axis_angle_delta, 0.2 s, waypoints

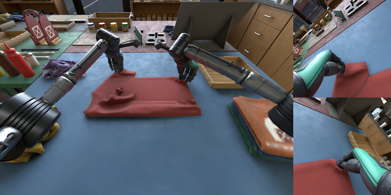R 690 -167 16, 0 0 -100, 75 -66 0, 0, tips 16 55 122, 23 51 126, 6 47 125, -13 47 122, -28 49 109. L 764 134 16, 0 -1 -100, -99 -15 0, 0, tips 13 -49 124, 21 -52 126, 2 -46 125, -13 -47 122, -28 -49 110. Base. Head 0 30. Camera 204 0 379, 70 0 -71, 0 -100 0

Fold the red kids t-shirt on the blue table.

right position: 0.0 0.0 0.4; rotation: -0.41 -0.39 -0.82 1.2; thumb: 0.1 0.7 -0.5; index: -0.3 -0.9 -0.4; middle: -0.2 0.2 -0.1; ring: -0.1 0.8 0.1; little: -0.1 0.6 0.1
left position: 0.0 0.0 0.4; rotation: 0.00 -1.00 0.00 0.5; thumb: 0.4 -1.4 -0.7; index: -0.1 0.7 -0.4; middle: 0.1 -0.1 -0.2; ring: -0.1 -0.9 0.1; little: -0.2 -0.8 0.1
base: 0.0 0.0 0.0
head: -0.2 0.0
